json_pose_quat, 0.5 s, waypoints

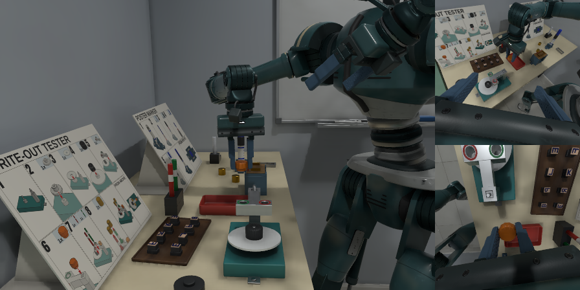R 380 -115 169, -1 0 -100, 92 -39 -1, 31. L 322 133 370, 24 -76 -61, -97 -25 -6, 110. Base. Camera 804 661 402, -41 -89 -20, -90 43 -3
{"right": {"position": [0.380, -0.115, 0.169], "rotation": [0.001, -0.833, -0.554, 0.006], "gripper": 0.031}, "left": {"position": [0.322, 0.133, 0.370], "rotation": [0.249, 0.701, -0.559, 0.366], "gripper": 0.110}, "base": [0.000, 0.000, 0.000]}

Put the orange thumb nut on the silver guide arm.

{"right": {"position": [0.384, -0.045, 0.162], "rotation": [0.002, -0.800, -0.600, 0.000], "gripper": 0.000}, "left": {"rotation": [0.249, 0.701, -0.559, 0.367]}}
